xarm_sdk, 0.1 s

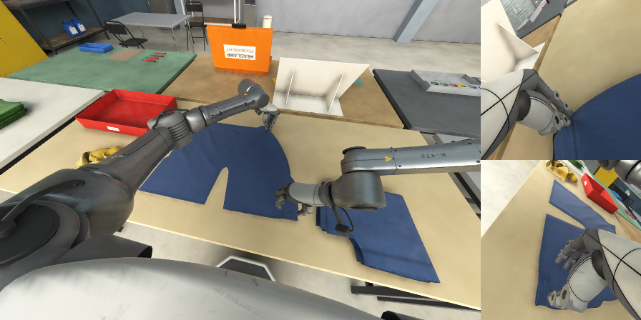R 369 -104 51, 0 1 -100, 30 96 1, 50, tips 13 18 134, 26 84 136, 6 83 136, -11 84 132. L 780 16 49, 0 0 -100, -55 83 0, 0, tips 17 -43 135, 27 -54 136, 2 -54 136, -11 -49 130. Base. Head 13 52. Camera 130 16 586, 60 14 -79, 22 -98 0
right.set_servo_cartesian([369.4, -104.5, 51.5, 179.5, -0.2, 162.8])
right.set_gripper_position(407)
right.move_thumb(13.2, 17.5, 133.8)
right.move_index(26.2, 84.2, 136.0)
right.move_middle(6.1, 82.6, 135.9)
right.move_ring(-11.2, 83.9, 131.8)
left.set_servo_cartesian([780.4, 15.9, 49.4, -179.9, -0.1, -146.6])
left.set_gripper_position(0)
left.move_thumb(17.2, -42.5, 134.8)
left.move_index(27.1, -53.8, 135.6)
left.move_middle(1.9, -53.6, 136.1)
left.move_ring(-11.2, -48.9, 130.5)
base.move(0.0, 0.0, 0.0)
head.move(12.7, 51.7)

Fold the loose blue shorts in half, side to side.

right.set_servo_cartesian([369.5, -104.6, 45.8, 179.2, 0.2, 161.3])
right.set_gripper_position(448)
right.move_thumb(12.7, 14.5, 133.2)
right.move_index(25.7, 86.9, 135.2)
right.move_middle(6.5, 85.7, 135.2)
right.move_ring(-11.2, 86.4, 131.7)
left.set_servo_cartesian([780.1, 15.6, 49.6, -179.9, -0.1, -146.6])
left.move_thumb(21.6, -76.5, 118.2)
left.move_index(20.2, -35.5, 127.0)
left.move_middle(5.0, -41.6, 129.5)
left.move_ring(-11.0, -50.8, 131.6)
base.move(0.1, 0.0, 0.0)
head.move(12.5, 51.7)
